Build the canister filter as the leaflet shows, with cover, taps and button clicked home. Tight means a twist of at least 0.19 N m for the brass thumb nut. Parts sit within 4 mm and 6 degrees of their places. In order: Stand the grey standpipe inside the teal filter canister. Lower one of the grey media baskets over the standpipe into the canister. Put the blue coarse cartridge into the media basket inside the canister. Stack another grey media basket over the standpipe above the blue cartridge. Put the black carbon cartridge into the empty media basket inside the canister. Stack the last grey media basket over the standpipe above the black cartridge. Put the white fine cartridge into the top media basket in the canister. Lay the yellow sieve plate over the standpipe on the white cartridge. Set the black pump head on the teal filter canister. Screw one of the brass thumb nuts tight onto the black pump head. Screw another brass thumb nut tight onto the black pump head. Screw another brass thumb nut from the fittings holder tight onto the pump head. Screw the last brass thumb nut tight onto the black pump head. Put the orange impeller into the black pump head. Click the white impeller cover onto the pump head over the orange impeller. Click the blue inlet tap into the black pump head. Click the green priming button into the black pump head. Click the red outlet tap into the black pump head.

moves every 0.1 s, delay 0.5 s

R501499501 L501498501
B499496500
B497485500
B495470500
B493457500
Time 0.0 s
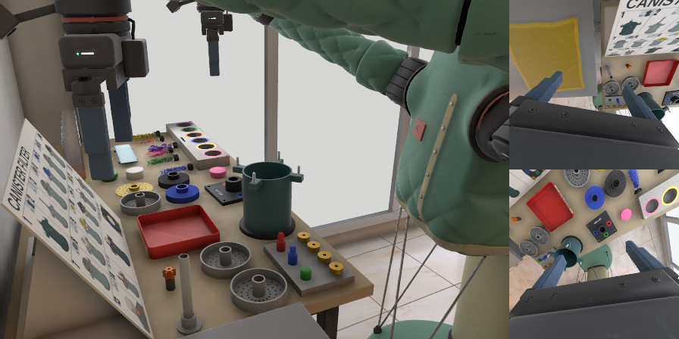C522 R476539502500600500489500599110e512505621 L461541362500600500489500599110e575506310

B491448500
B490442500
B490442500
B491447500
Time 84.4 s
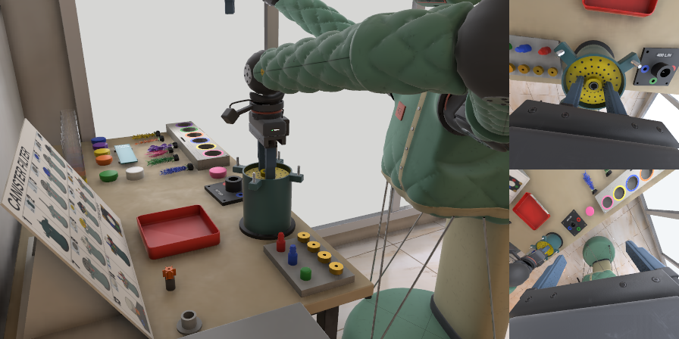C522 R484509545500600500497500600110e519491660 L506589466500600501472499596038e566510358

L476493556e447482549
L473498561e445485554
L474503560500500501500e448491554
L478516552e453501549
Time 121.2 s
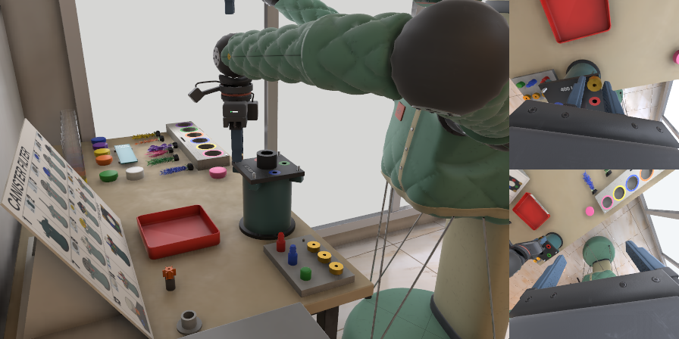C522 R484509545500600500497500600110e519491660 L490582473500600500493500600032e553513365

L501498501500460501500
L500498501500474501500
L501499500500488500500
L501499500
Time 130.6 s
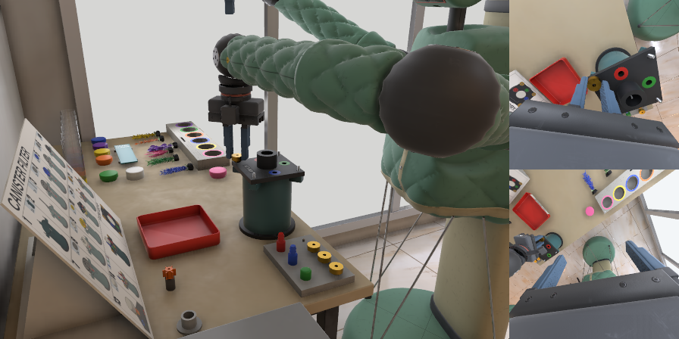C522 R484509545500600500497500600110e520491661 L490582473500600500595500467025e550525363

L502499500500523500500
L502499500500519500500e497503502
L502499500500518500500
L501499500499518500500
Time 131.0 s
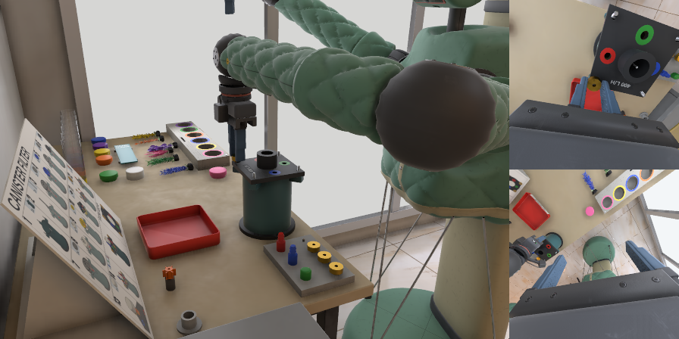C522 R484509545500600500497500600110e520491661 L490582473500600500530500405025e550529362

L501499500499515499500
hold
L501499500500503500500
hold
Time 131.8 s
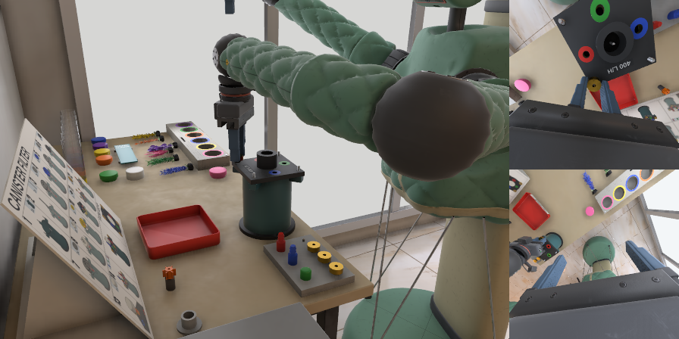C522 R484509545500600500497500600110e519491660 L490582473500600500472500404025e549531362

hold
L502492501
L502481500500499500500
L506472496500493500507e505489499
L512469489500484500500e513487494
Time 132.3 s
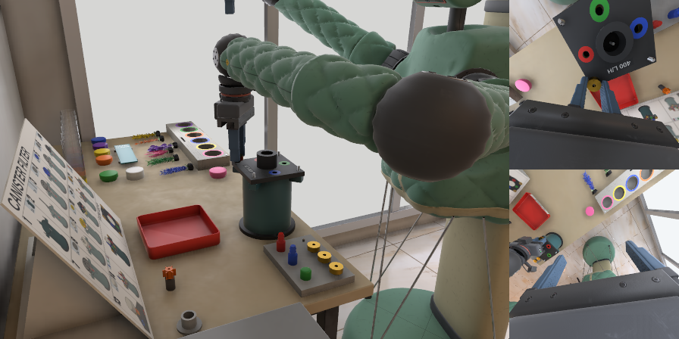C522 R484509545500600500497500600110e519491660 L490582473500600500471500404032e549531362

L521474481500473500500e523490487
L527485473500462500500e531497481
L531495468500455500500e538502477
L532502468500453500500e539507477
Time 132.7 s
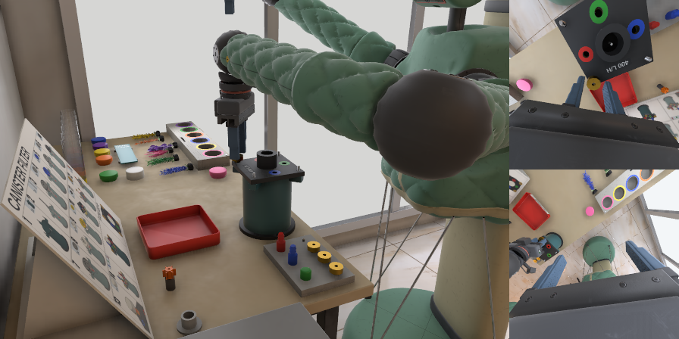C522 R484509545500600500497500600110e519491660 L490579473500600500472500404035e549530362

L532506469500453500500e540510478
L532507468500453499500e542512479
L532511469500453499500e542514481
L530515471499453499500e539516483
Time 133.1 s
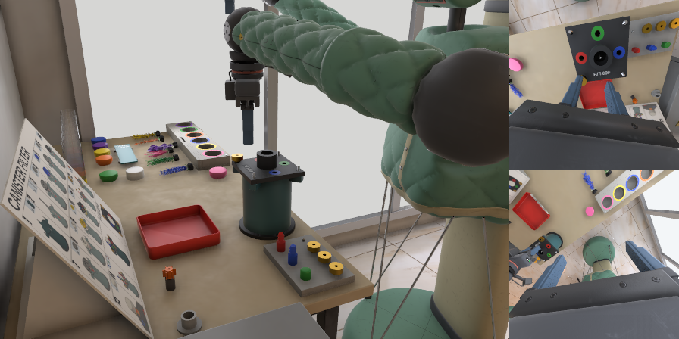C522 R484509545500600500497500600110e519491660 L496570467500600500501500400042e560526356

L528521473499452500500e538519485
L525528476500453500500e535522488
L521534480500452500500e531521490
L515537486500453499500
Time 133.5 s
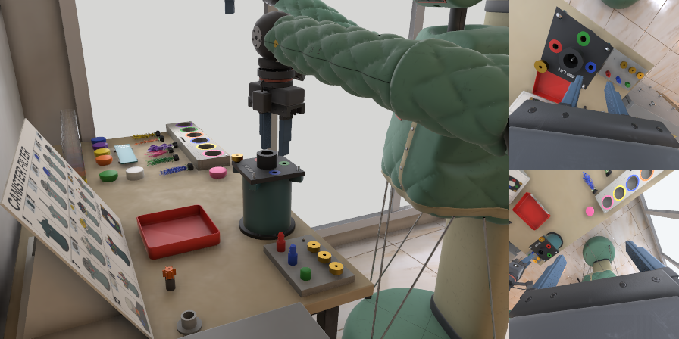C522 R484509545500600500497500600110e519491660 L511572451499600501571501429042e579529346

L511541490500456500500
L508545494500463500500
L505542496500474500500
L503532499500487500500
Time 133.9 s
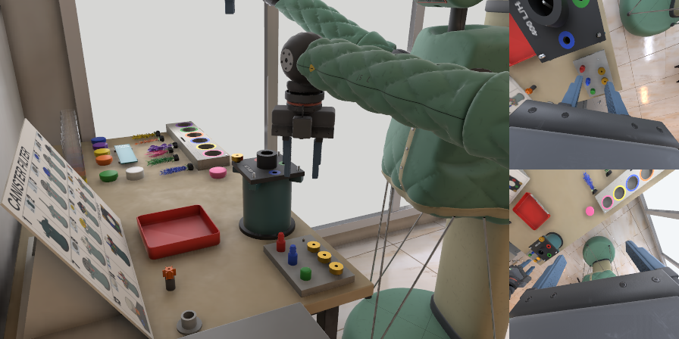C522 R484509545500600500497500600110e519491661 L523581439499600500600501492042e598537338

L502520500
L501507501
hold
hold
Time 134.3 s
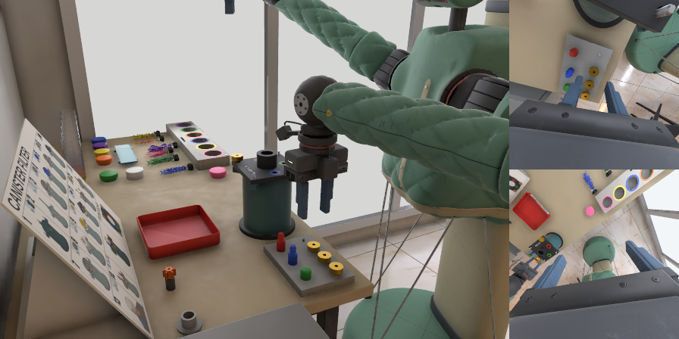C522 R484509545500600500497500600110e519491661 L528600434500600500585500553042e607546336

hold
hold
L500498502
hold
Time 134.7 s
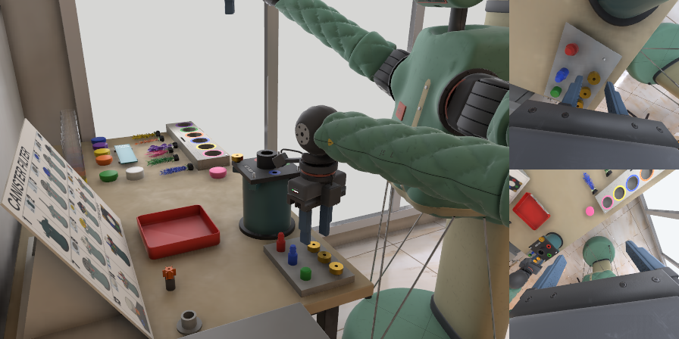C522 R484509545500600500497500600110e519491661 L528610433500600500578500562042e608549335

hold
hold
L501505501
L500511501e493499502
L500512501
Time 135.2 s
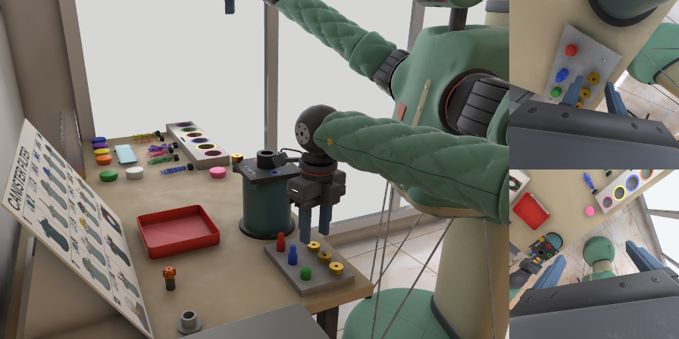C522 R484509545500600500497500600110e519491661 L528609434500600500579500562042e607549335

L500510501
L501506501
hold
hold
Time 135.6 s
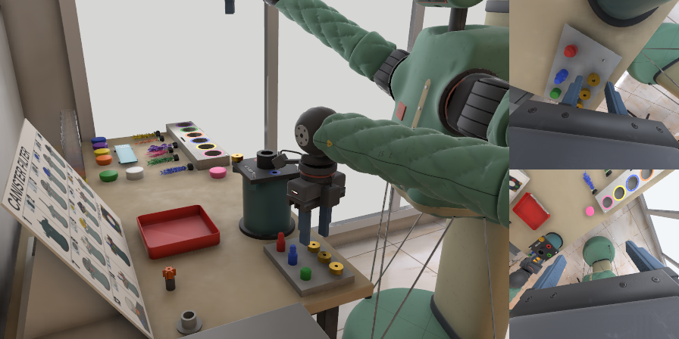C522 R484509545500600500497500600110e519491661 L528611434500600500579500562042e607549336

L501498501499500500473
hold
hold
hold
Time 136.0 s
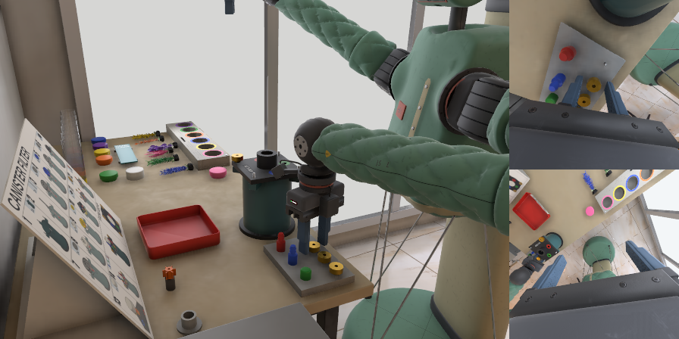C522 R484509545500600500497500600110e519491661 L528615434500600500579500562042e606549336

hold
hold
hold
hold
L500486501500497500500
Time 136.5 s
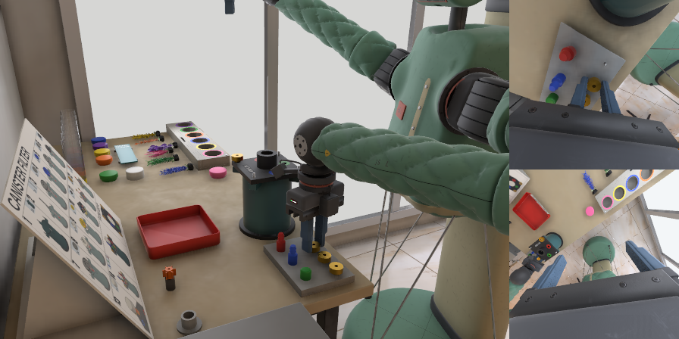C522 R484509545500600500497500600110e519491661 L528615434500600500579500562024e606549336

L500472501500492500500
L501463502500477500500
L501461504500462500500
L500462505500455500500e492487503
L499462506500451500500e490483504
L499462509500450500500e488482504
L499464511500450500500e485483505
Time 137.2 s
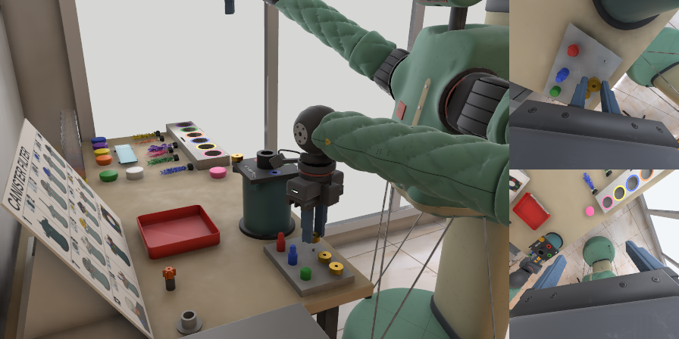C522 R484509545500600500497500600110e519491661 L528610434500600500575500566024e606548336

L498466514500451500500e481481507
L497467518500451500500
L495471523501450500500
L495476527501450500500e472476512
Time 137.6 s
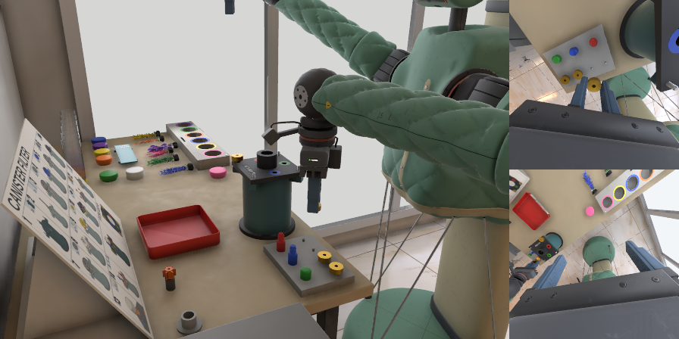C522 R484509545500600500497500600110e519491661 L527592436500600500513500599024e605543336

L494480531500451500500e468471515
L493484533500453500500
L494495529501464500500
L497507522501477500500
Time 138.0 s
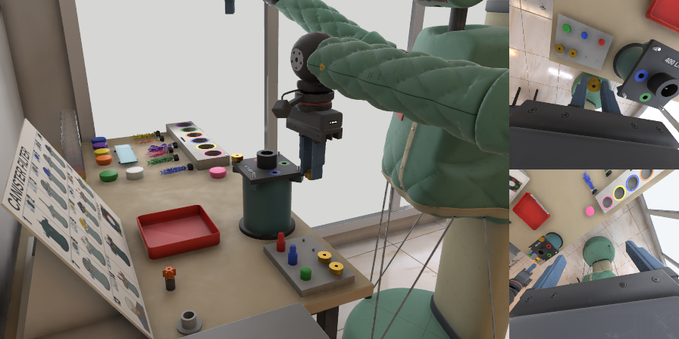C522 R484509545500600500497500600110e519491661 L526578442500600500443500582024e598534339

L499516512500489500500
L500520504
L501513501
hold
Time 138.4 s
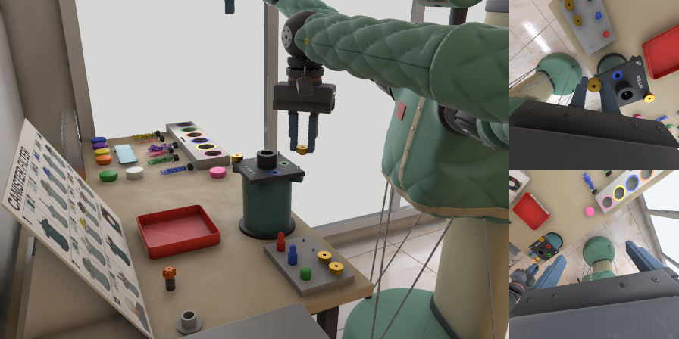C522 R484509545500600500497500600110e519491661 L523571455500600500404500527024e586523345

L501499501
hold
hold
hold
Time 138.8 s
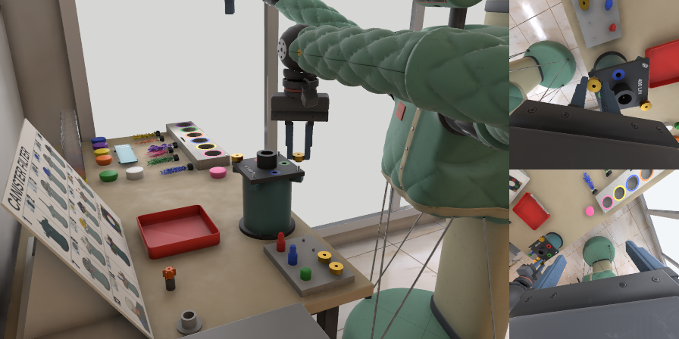C522 R484509545500600500497500600110e519491660 L522578459500600500401500512024e580522347

hold
L501499501
L501501501
L500503501
L500504501
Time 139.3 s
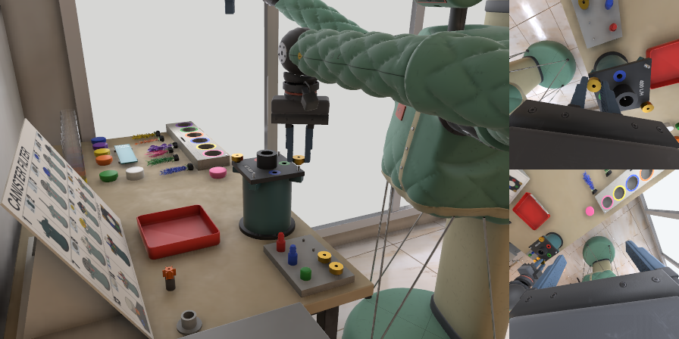C522 R484509545500600500497500600110e519491661 L522579459500600500401500513024e580523347

L501503501
L501498501
hold
hold
hold
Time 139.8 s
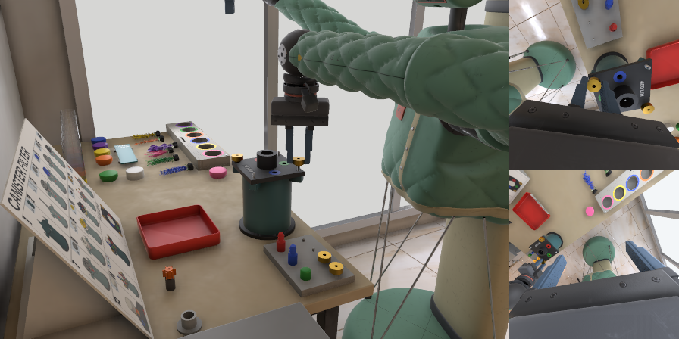C522 R484509545500600500497500600110e519491660 L522580459500600500401500513024e579523347

hold
hold
L501496501
L501494501
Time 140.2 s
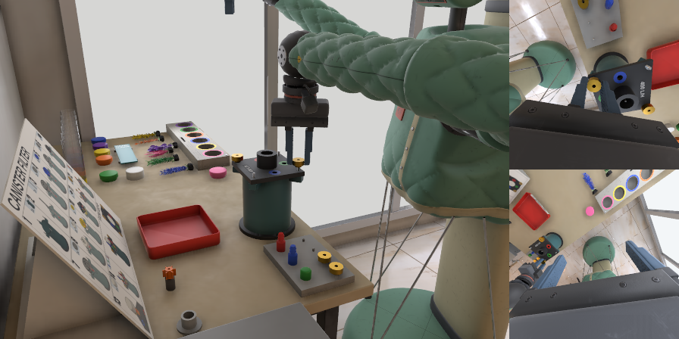C522 R484509545500600500497500600110e519491660 L522580459500600500401500513024e579524347

hold
L501497501
hold
hold
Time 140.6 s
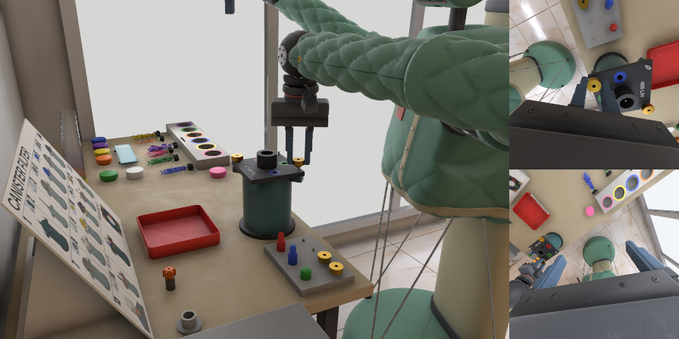C522 R484509545500600500497500600110e519491660 L522580459500600500401500513024e579524347

hold
hold
hold
hold
hold
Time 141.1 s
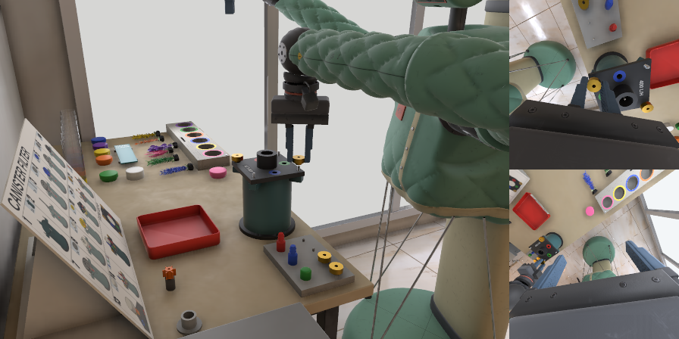C522 R484509545500600500497500600110e519491660 L522579459500600500401500513024e580523347

hold
L501499502501500500500
L501501502
L501502501
L501503501
L501504501
L501503501
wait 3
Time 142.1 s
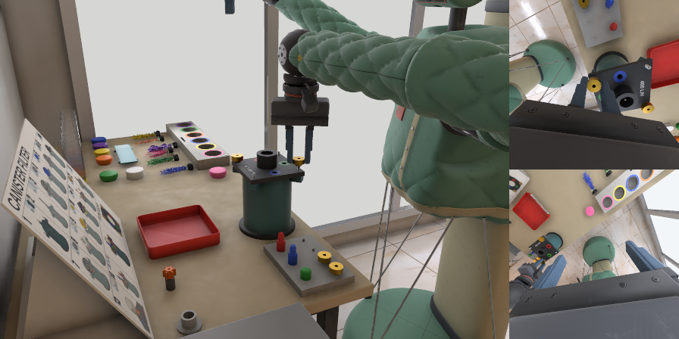C522 R484509545500600500497500600110e519491660 L522579459500600501401500513024e580524347

L501499502499507500507
L501499502499517501500
L501498502499534501500e494502502
L500498502499548500500
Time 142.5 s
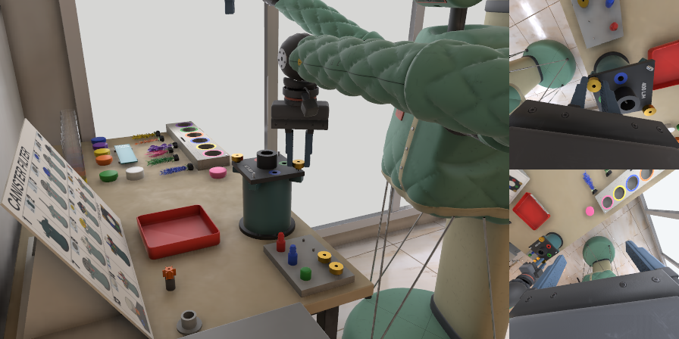C522 R484509545500600500497500600110e519491660 L522581459500600501401500513024e580525347

L501498502500555500500
L501498501500556500500e496507500
L501498501500557500500
L501498501500557500500e496507499
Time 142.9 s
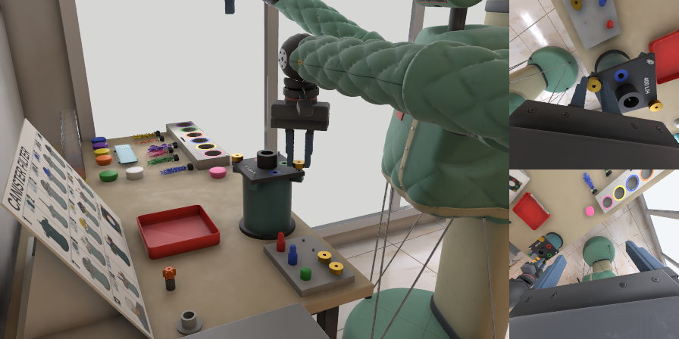C522 R484509545500600500497500600110e519491660 L522581459500600500403500524024e579525347

L501498501500557500500
L501498501500557500500e496506499
L501498500500557500500
L501498500500557500500
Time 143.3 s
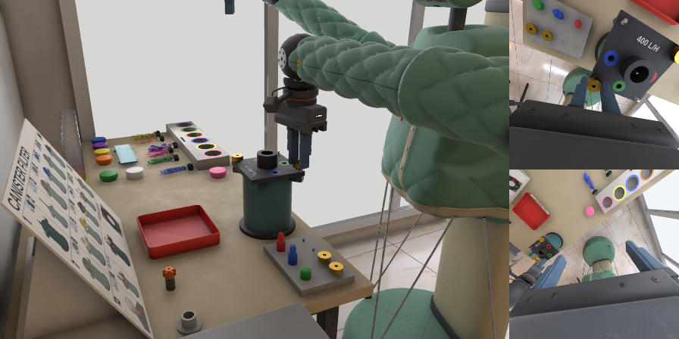C522 R484509545500600500497500600110e519491661 L522581459500600500455500589025e578527347

L501498500500557500500e496505501
L501498501500557501500
L500498501500557501500
L500498501500557500500e494506502
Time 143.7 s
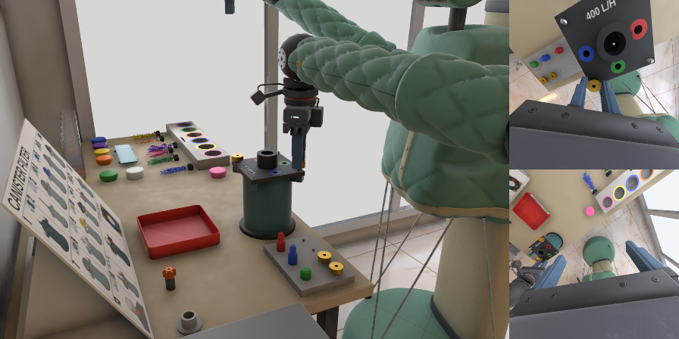C522 R484509545500600500497500600110e519491660 L522581459500600500526500597025e577530346

L500498501500557500500
L500498502500557501500
L500499502500556501500e495507501
L500499501500556501500
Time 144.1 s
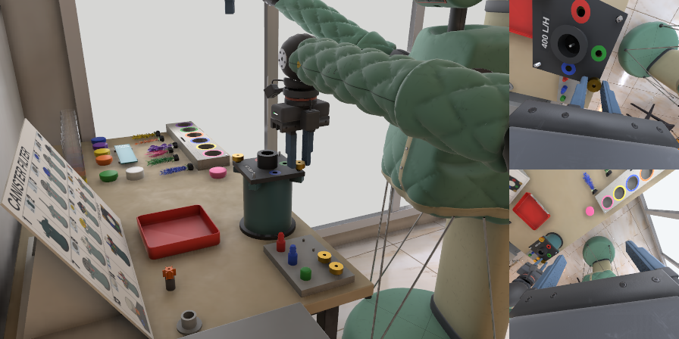C522 R484509545500600500497500600110e519491660 L522582459500600500593500537025e577532346

L500499502500557501500
L500499502500556501500e496506501
L499499502500556501500
L499499502501557500500
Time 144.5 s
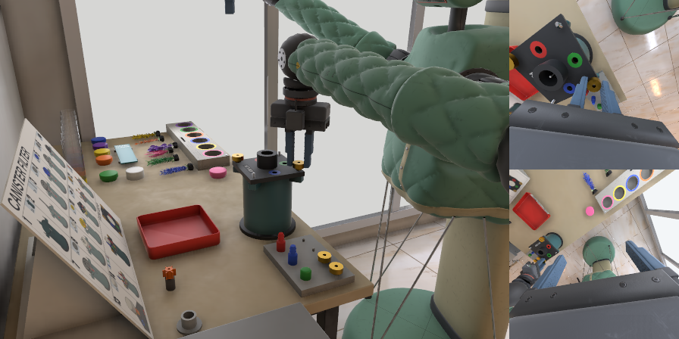C522 R484509545500600500497500600110e519491660 L522581459500600500593500464025e576535346

L499499502501556500500e497507500
L500499502501553501500
L500499502500541501500
L499499502500525501510
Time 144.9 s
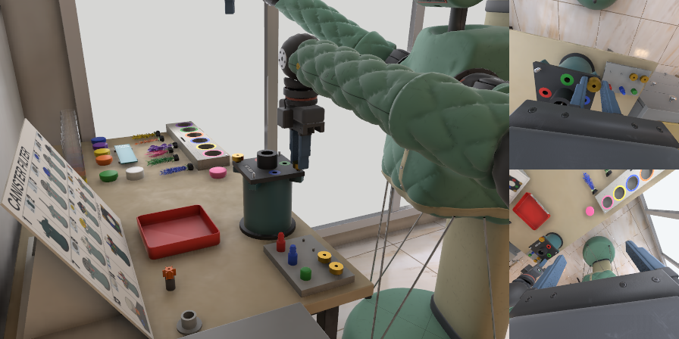C522 R484509545500600500497500600110e519491660 L522581459500600500527500404025e575537346

L499499502500504501507
L500499502500486501500e500498499
L501499501500467500500
L501498501500452500500e500495500
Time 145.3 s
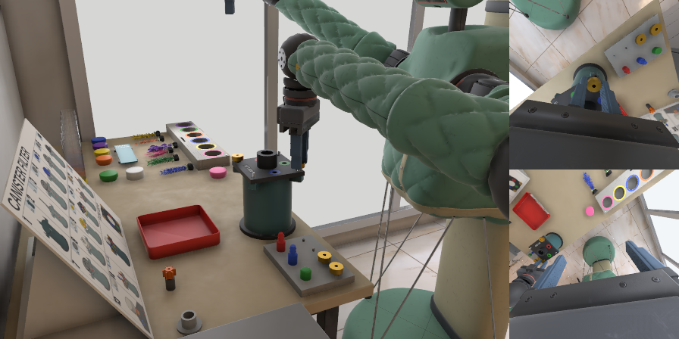C522 R484509545500600500497500600110e519491660 L522581459501600500451500413025e574540346

L501499501500445500500
L501498501500443501500
L501499501500444500500e500496500
L501498501500444500500
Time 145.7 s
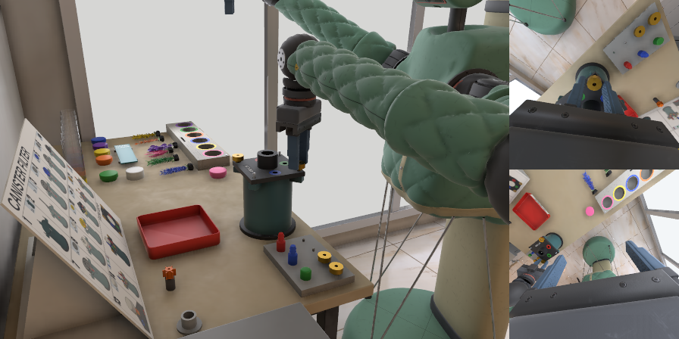C522 R484509545500600500497500600110e519491660 L522582459500600500453500412032e574540346

L501498501500443500500e500493501
L501499501500443500500
L501498501500444500500
L501498501500443500500e498494503
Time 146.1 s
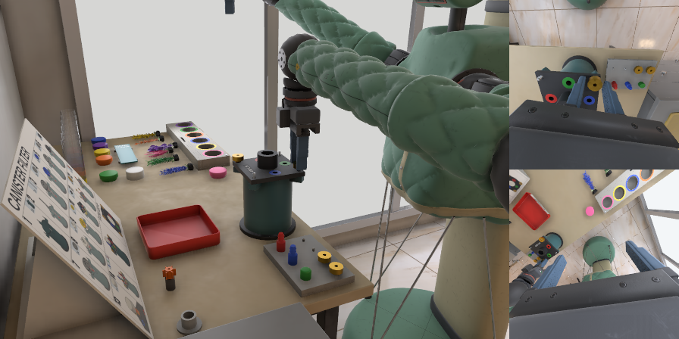C522 R484509545500600500497500600110e519491660 L522582459500600500530500405032e575538346

L501499501500442500500
L501499501500444500500
L501498501500443500500e498495502
L501498501500443499500
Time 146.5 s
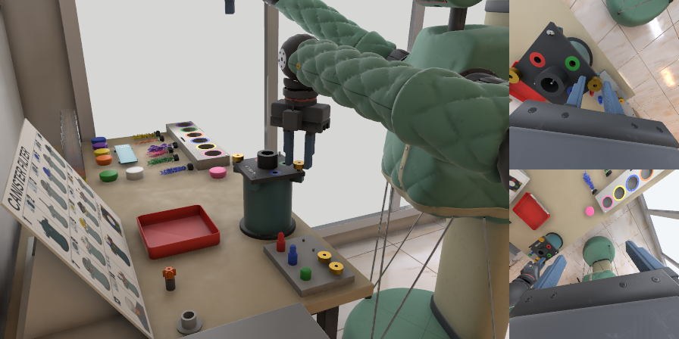C522 R484509545500600500497500600110e519491660 L522582459500600500591500458032e576536346

L501498502500443500500e498493502
L501499502500443500500
L501498501500443500500e499494502
L501498501500444500500
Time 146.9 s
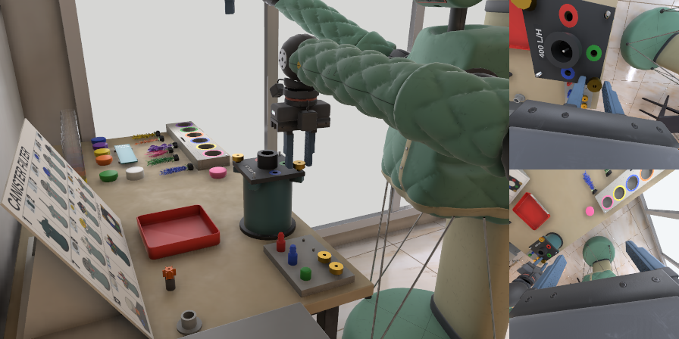C522 R484509545500600500497500600110e519491660 L522582459500600500592500540032e576534346

L501498501500443500500e499494502
L501499501500444500500
L501499501500444500500e499494502
L501499501500443500500
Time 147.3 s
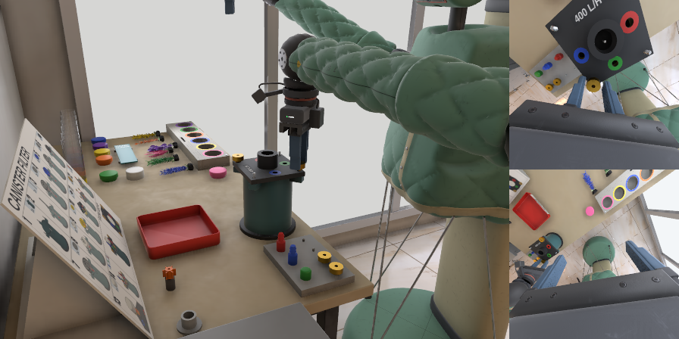C522 R484509545500600500497500600110e519491660 L522582459500600500532500595032e577530346

L501498501500442500500
L501498501500446500500e499494502
L500498501500459500500
L501498501500475500500
